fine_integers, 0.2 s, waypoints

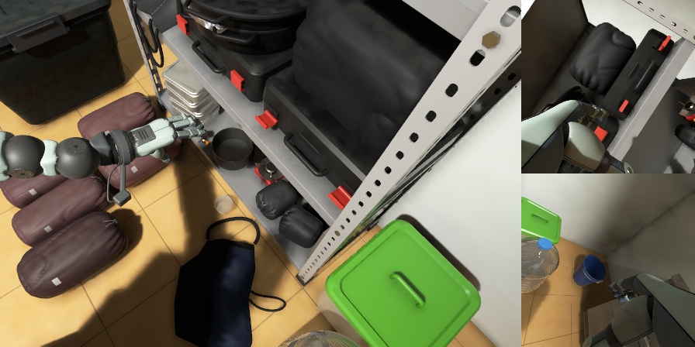R 453 12 236, 0 0 -100, 100 0 0, 81, tips 13 -10 103, 18 89 104, 3 90 105, -11 90 102. L 340 708 66, 39 41 -83, -68 -48 -55, 81, tips 13 10 103, 18 -89 104, 3 -90 105, -11 -90 102. Camera 517 351 650, -2 47 -88, 99 12 4
45277,1196,23594,22203,22224,-38,8060,1251,-1033,10330,1776,8897,10428,329,8961,10529,-1056,8988,10219,33965,70802,6580,-22945,11405,-2299,8060,1260,1029,10332,1774,-8901,10426,336,-8950,10525,-1056,-9013,10209

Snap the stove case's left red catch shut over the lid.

45250,1219,23607,22203,22224,-20,8060,1251,-1032,10330,1776,8896,10428,329,8961,10529,-1056,8987,10219,38846,73612,1062,-22387,7830,-2955,8060,1259,1026,10333,1775,-8897,10428,336,-8946,10526,-1057,-9014,10208
